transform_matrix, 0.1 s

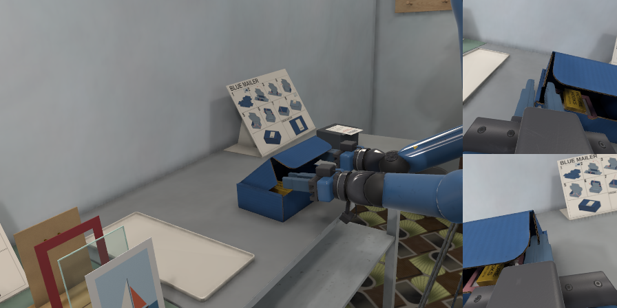R 496 -107 117, 100 -5 -4, -5 -100 0, 2. L 451 118 125, 99 5 -9, 5 -100 0, 20. Base. Camera -58 918 535, 62 -71 -33, -77 -63 -8
right matrix: 0.035 -0.048 0.998 0.496 0.002 -0.999 -0.048 -0.107 0.999 0.004 -0.035 0.117; gripper: 0.002
left matrix: 0.095 0.054 0.994 0.451 0.006 -0.999 0.053 0.118 0.995 0.001 -0.095 0.125; gripper: 0.020
base: 0.000 0.000 0.000

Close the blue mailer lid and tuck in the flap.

right matrix: 0.035 -0.048 0.998 0.497 -0.001 -0.999 -0.048 -0.107 0.999 0.000 -0.035 0.117; gripper: 0.000
left matrix: 0.190 0.132 0.973 0.451 0.026 -0.991 0.129 0.128 0.982 0.001 -0.191 0.131
